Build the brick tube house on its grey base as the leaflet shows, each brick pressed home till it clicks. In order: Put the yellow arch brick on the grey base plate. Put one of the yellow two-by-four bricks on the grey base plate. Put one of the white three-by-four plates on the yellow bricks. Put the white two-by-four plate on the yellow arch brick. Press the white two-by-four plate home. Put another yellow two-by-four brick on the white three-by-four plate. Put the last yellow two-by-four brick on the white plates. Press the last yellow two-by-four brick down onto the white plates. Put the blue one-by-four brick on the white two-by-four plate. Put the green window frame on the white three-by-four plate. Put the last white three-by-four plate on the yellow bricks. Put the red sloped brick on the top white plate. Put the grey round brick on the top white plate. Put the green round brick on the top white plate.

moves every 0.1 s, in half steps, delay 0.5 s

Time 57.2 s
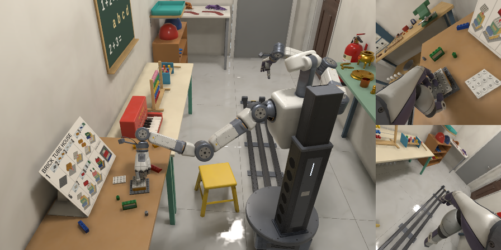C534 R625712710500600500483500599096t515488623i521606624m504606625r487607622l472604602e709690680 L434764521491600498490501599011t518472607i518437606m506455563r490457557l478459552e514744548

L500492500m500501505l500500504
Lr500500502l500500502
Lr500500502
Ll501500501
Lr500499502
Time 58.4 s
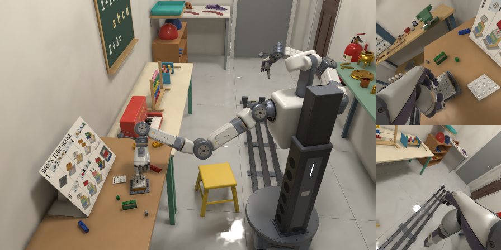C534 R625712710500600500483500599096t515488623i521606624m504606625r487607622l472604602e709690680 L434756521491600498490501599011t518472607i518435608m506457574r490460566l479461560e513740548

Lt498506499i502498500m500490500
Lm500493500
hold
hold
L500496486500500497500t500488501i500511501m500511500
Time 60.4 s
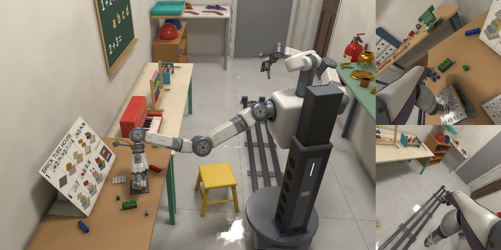C534 R625712710500600500483500599096t515488623i521606624m504606625r487607622l472604602e709690680 L435756507500600495487505599073t515497625i524409626m506409625r490460566l479461560e511733545

Lt500501500
L499524499t499502500
hold
Lt499503500
L500524497
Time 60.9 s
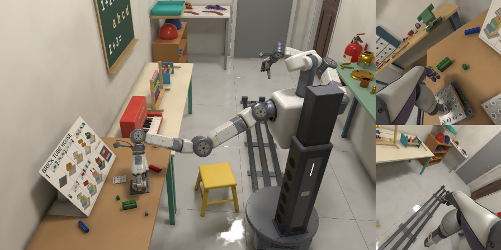C534 R626712710500600500483500599096t515488623i521606624m504606625r487607622l472604602e709690680 L435758507500600495488505599073t515497625i524409626m506409625r490460566l479461560e511734545

Lt499504500
hold
hold
L499518499
L500522500
L499524499
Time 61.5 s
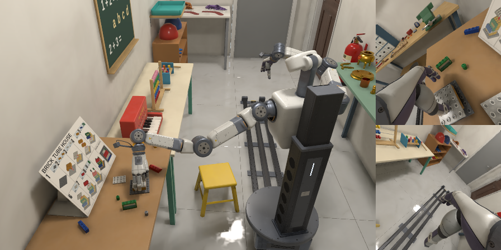C534 R626713710500600500483500599096t515488623i521606624m504606625r487607622l472604602e709690680 L435758508499600496488503599073t515496625i524409626m506409625r490460566l479461560e511734545

Lt501502500
hold
hold
hold
L500516497t502501500
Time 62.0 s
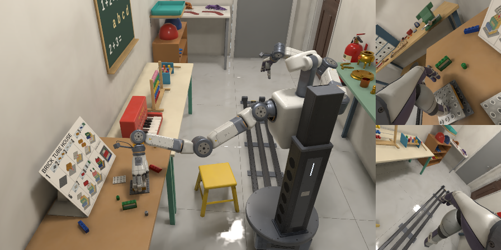C534 R626712710500600500483500599096t515488623i521606624m504606625r487607622l472604602e709690680 L435759508499600496488504599074t514498624i524409626m506409625r490460566l479461560e511735545

L500510497
L499504499t502501500
L500498500
L500484500t503501500
L500472506499502499500t502500500
L503460528500510500500
L509460551500518500500t499499500
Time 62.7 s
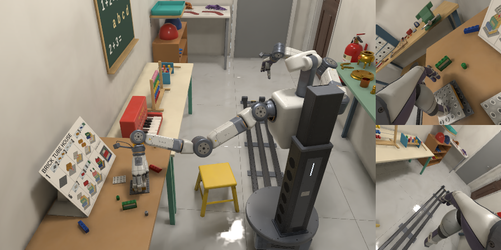C534 R626713710500600500483500599096t515488623i521606624m504606625r487607622l472604602e709690680 L435759508500600496488504599075t514499624i524409626m506409625r490460566l479461560e511735545

L512474562500522500500
L512492565501524499500
L511502563501524499500t499499500e509540520
L512502573501528499500e505556558
L514500586501530499500e503562583
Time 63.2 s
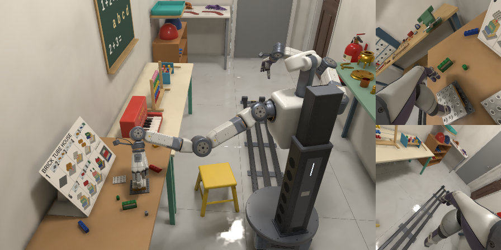C534 R625712710500600500483500599096t515488623i521606624m504606625r487607622l472604602e709690680 L435754510500600496490504599075t517499624i524409626m506409625r490460566l479461560e511734545

L516502596501534499500e506556586
L519502602501536499500e511550580
L519502602501538499500e512542573
L517502603501538499500e514536569
L517502606503538497500e515530565
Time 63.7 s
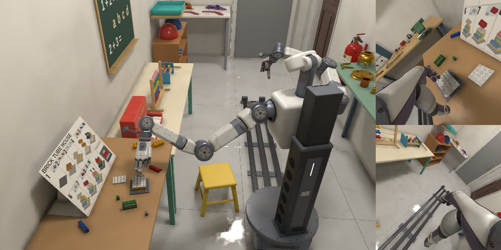C534 R625712710500600500483500599096t515488623i521606624m504606625r487607622l472604602e709690680 L438750527499600496513504599074t515498624i524409626m506409625r490460566l479461560e514745550

L519502604504538499500e516524561
L519502602504538499500e516522555
L517502603501538499500e516518552
L517502603501538499500e518516562
L517502603503538500500e524512582
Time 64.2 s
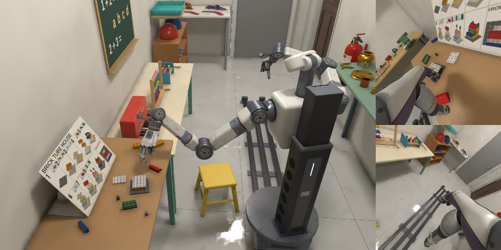C534 R625712710500600500483500599096t515488623i521606624m504606625r487607622l472604602e709690680 L443751553499600497544503590074t515498624i524409626m506409625r490460566l479461560e517757570

L517510592503532500500e531512589
L512524576501526499500e538514584
L508534549501518499500e538514567
L503534523e533512552
L501526504e525508535
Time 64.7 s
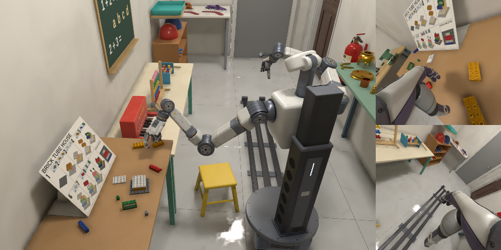C534 R625712710500600500483500599096t515488623i521606624m504606625r487607622l472604602e709690680 L448751580499600498572502570074t515498624i524409626m506409625r490460566l479461560e521763585

L500518500500500500500e516504524
L500510500e509500514
hold
hold
hold
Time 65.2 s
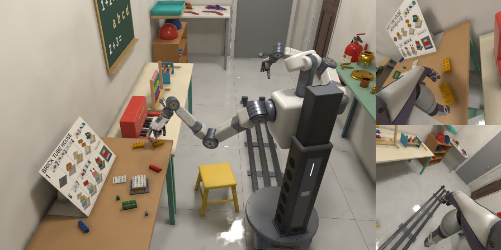C534 R625712710500600500483500599096t515488623i521606624m504606625r487607622l472604602e709690680 L450757597500600500584500554074t515498624i524409626m506409625r490460566l479461560e530766604

hold
L501512499
L500524497
L500532497
L500530500
hold
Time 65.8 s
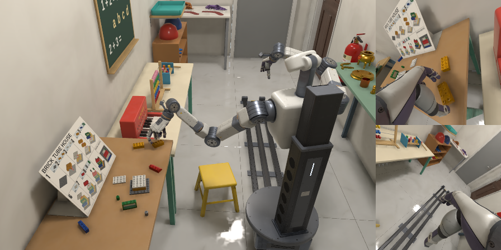C534 R625712710500600500483500599096t515488623i521606624m504606625r487607622l472604602e709690680 L451759597500600500584500554074t515498624i524409626m506409625r490460566l479461560e532766608

L500506500
hold
Lt500494500i500504500m500505500
hold
Lt500495500i500504500m500505500
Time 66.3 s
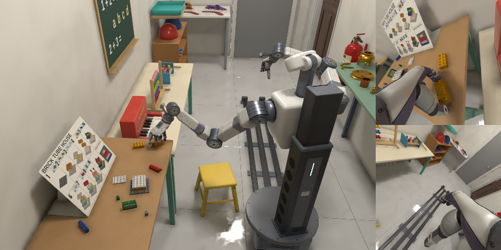C534 R625712710500600500483500599096t515488623i521606624m504606625r487607622l472604602e709690680 L451765597500600500584500554074t515498624i524409626m506409625r490460566l479461560e535769607

Lt500495500i500504500m500505500
Lt500495500i500504500m500505500
Lt499500500i500504500m500500499
Li500499500m500501500
Lt501487500i500504500m500506499r500500499l500500499
Lt502474497i499510499m500512498r500500497l501500497
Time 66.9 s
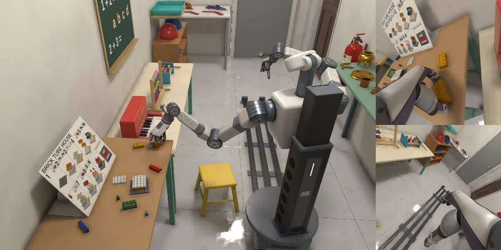C534 R625712710500600500483500599096t515488623i521606624m504606625r487607622l472604602e709690680 L451765597500600500584500554064t515492624i524413626m506414626r490460566l479461560e536769607

Lt503466493i499516498m500516496
L500494500m500517496r500500497l501499497
L500484500i499517498m499518496r500500497
L500476500r500500497l500500498
L500472500r500500497l500500498
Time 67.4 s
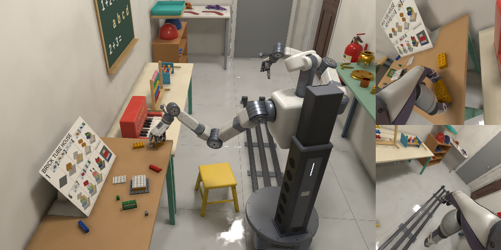C534 R625712710500600500483500599096t515488623i521606624m504606625r487607622l472604602e709690680 L451765597500600500584500554060t515490625i524415626m506416625r490460565l478461559e536769607

L500478500
Lr500499497l500499498
hold
hold
L497498486500502500500r500499499l500499498
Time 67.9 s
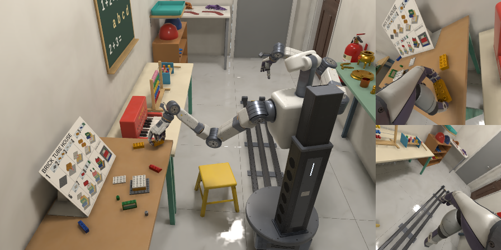C534 R625712710500600500483500599096t515488623i521606624m504606625r487607622l472604602e709690680 L451762597500600500584500554058t515489624i524416625m506416625r490460561l479460555e534768608

L494494466500506500500
L489490439500510500500
L486488422500512500500r499499499
L484488407500514500500
L483486397500514500500
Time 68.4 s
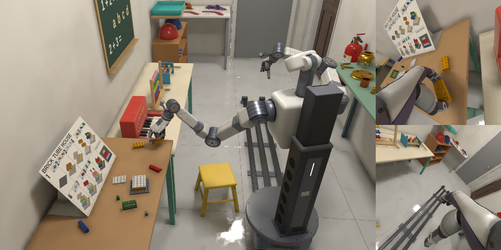C534 R625712710500600500483500599096t515488623i521606624m504606625r487607622l472604602e709690680 L451760597500600500584500554058t515489624i524416625m506416625r490459557l478459552e533767608

L481484396500514500500
L481484393500516500500e465482444
L481484396500516500500e467478443
L481484396499516501500
L481484393499516501500
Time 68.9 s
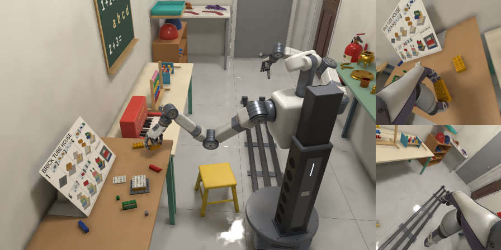C534 R625712710500600500483500599096t515488623i521606624m504606625r487607622l472604602e709690680 L447757578500600500589500545058t515489624i524416625m506416625r490458556l478458551e528766601

L483486394500516500500
L483484394500514500500
L481484396500514500500
L480484394499516501500
L483488397499516501500
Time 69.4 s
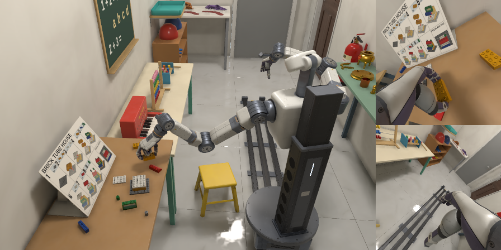C534 R625712710500600500483500599096t515488623i521606624m504606625r487607622l472604602e709690679 L442753550500600500595500532058t515489624i524416625m506416625r490458556l478458551e519760587

L486502411499512501500
L488516429500510500500
L492526456500506500500
L497530483
L500526497
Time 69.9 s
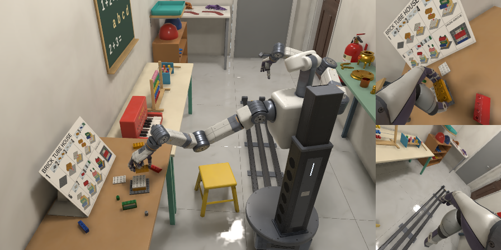C534 R625712710500600500483500599096t515488623i521606624m504606625r487607622l472604602e709690680 L437749522500600501598500517058t515489624i524416625m506416625r490458556l478458551e510747572

L500516500
hold
hold
hold
Lt501468493i498517498r500499499
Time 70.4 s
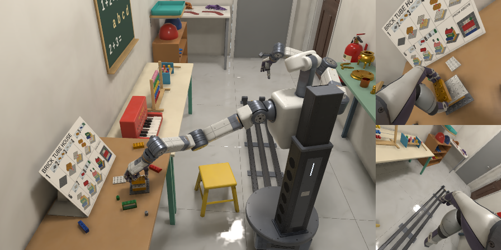C534 R625712710500600500483500599096t515488623i521606624m504606625r487607622l472604602e709690679 L435754510500600501599500511058t515489624i524416625m506416625r490458556l478458551e507739565

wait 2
L501500499499500499500
L501502499
L500504497497500500500
L500504497
L500504497
L499504499
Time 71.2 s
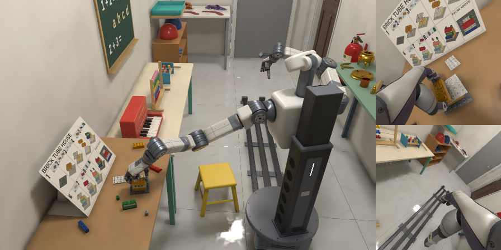C534 R625712710500600500483500599096t515488623i521606624m504606625r487607622l472604602e709690680 L435755510500600501599500511058t515489624i523416625m506416625r490457556l478458551e507740565

L499506499
L499506499
hold
hold
hold
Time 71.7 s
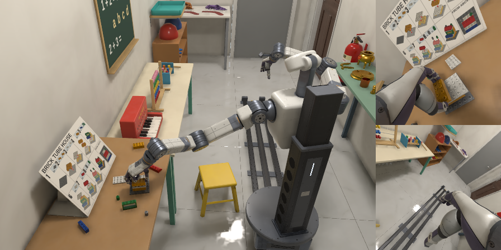C534 R625712710500600500483500599096t515488623i521606624m504606625r487607622l472604602e709690680 L435756509500600499599500511058t515489624i523416625m506416625r490457556l478458551e508741565

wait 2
L500506500
L500508500
L500512500
L500518500
L500524500
L500528500
L500534500m501517497
L500538500
hold
